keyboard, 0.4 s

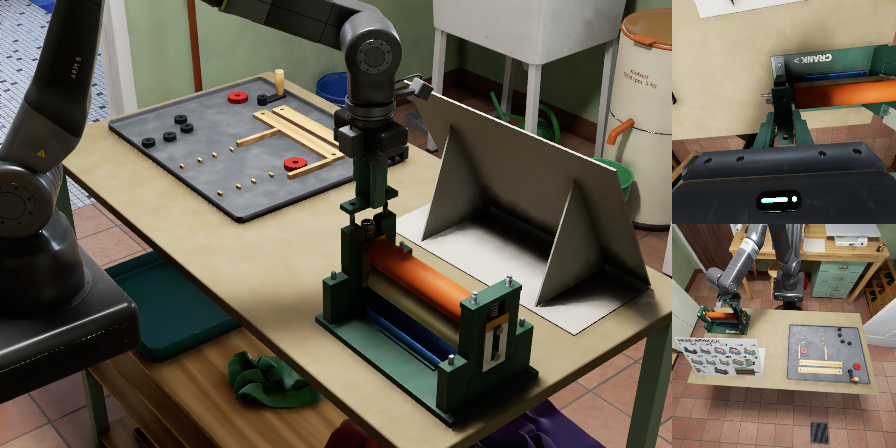R 42 686 1223, 0 100 0, 61 -1 -80, 23. Base. Camera 890, -1 51 86, 100 1 0

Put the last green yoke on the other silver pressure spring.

> w2 x22
